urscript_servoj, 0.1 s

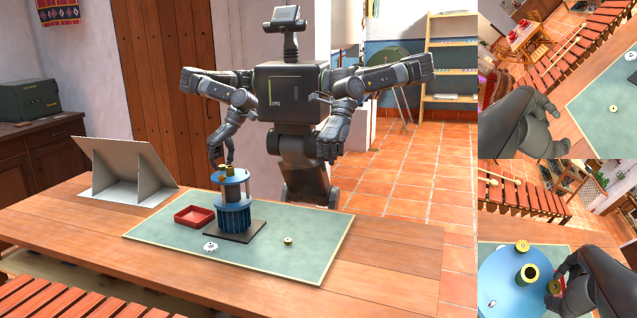R joints 101 11 -103 85 68 -94 112, 538 -41 1072, 0 1 -100, 78 -63 -1, 15, tips 16 26 124, 15 68 125, 7 44 68, -9 40 60, -22 40 55. L joints 117 60 -117 99 83 -53 34, 534 313 1113, 0 0 -100, -99 15 0, 21, tips 14 -22 124, 15 -73 126, 6 -43 73, -10 -41 66, -21 -39 59. Torso joints 377. Base. Camera 1572 613 1519, -82 -47 -33, -47 88 -7
servoj([1.7645, 0.1927, -1.8029, 1.4756, 1.1811, -1.6334, 1.9630]) # right
rq_move(216) # right
set_thumb([0.016, 0.026, 0.124]) # right
set_index([0.015, 0.068, 0.125]) # right
set_middle([0.007, 0.044, 0.068]) # right
set_ring([-0.009, 0.040, 0.060]) # right
set_little([-0.022, 0.040, 0.055]) # right
servoj([2.0418, 1.0549, -2.0358, 1.7300, 1.4420, -0.9230, 0.5945]) # left
rq_move(199) # left
set_thumb([0.014, -0.022, 0.124]) # left
set_index([0.015, -0.073, 0.126]) # left
set_middle([0.006, -0.043, 0.073]) # left
set_ring([-0.010, -0.041, 0.066]) # left
set_little([-0.021, -0.039, 0.059]) # left
set_torso([0.377])
set_base([0.000, 0.000, 0.0000])

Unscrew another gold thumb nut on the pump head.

servoj([1.7344, 0.0281, -1.8051, 1.1814, 1.3283, -1.8617, 2.2791]) # right
rq_move(224) # right
set_thumb([0.015, 0.030, 0.124]) # right
set_index([0.015, 0.064, 0.125]) # right
set_middle([0.007, 0.044, 0.074]) # right
set_ring([-0.010, 0.040, 0.066]) # right
set_little([-0.022, 0.040, 0.060]) # right
servoj([2.0410, 1.0541, -2.0361, 1.7311, 1.4407, -0.9224, 0.5965]) # left
rq_move(200) # left
set_thumb([0.015, -0.022, 0.124]) # left
set_index([0.015, -0.071, 0.126]) # left
set_base([0.000, 0.000, 0.0002])
